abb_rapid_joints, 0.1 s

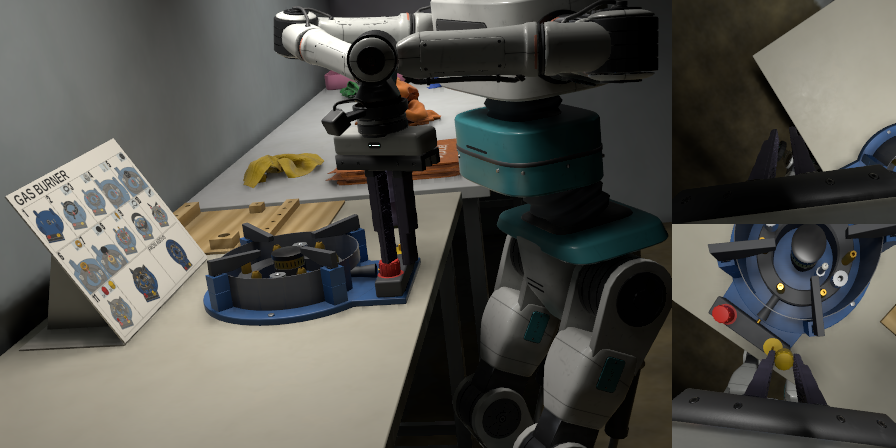R joints 100 18 -101 122 -86 79 105, 299 -26 99, 0 0 -100, -2 -100 0, 33. L joints 112 69 -105 96 -82 94 -116, 450 409 178, 0 0 -100, 61 -79 0, 21. Torso joints 344. Base. Camera 867 1586 587, -26 -92 -28, -94 31 -14
T_ROB_R: MoveAbsJ [99.5,17.6,-100.5,122.3,-86.3,79.0,104.5], vmax, fine, tool0;
T_ROB_R: g_MoveTo 32.6;
T_ROB_L: MoveAbsJ [111.7,68.6,-105.4,95.7,-81.9,94.3,-116.2], vmax, fine, tool0;
T_ROB_L: g_MoveTo 20.6;
Set_torso [343.9];
Set_base [0.0,0.0,0.0];

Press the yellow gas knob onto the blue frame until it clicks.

T_ROB_R: MoveAbsJ [97.9,13.3,-100.7,119.9,-87.7,78.2,105.1], vmax, fine, tool0;
T_ROB_R: g_MoveTo 22.6;
T_ROB_L: MoveAbsJ [111.7,68.6,-105.3,95.7,-81.9,94.2,-116.2], vmax, fine, tool0;
Set_base [0.0,-0.1,0.0];
